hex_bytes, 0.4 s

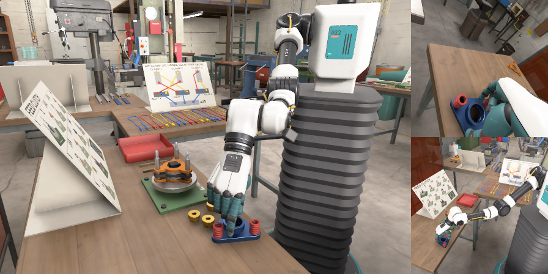R 63 344 474, 0 100 0, -35 0 -94, 40, tips 15 9 124, 15 85 125, 6 43 74, -10 41 65, -21 39 59. Base. Camera 373, 0 33 95, 100 -1 0

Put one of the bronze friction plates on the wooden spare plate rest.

8047FD6BA80080080095C8008008008008008008008008008007F4809800800800800800800
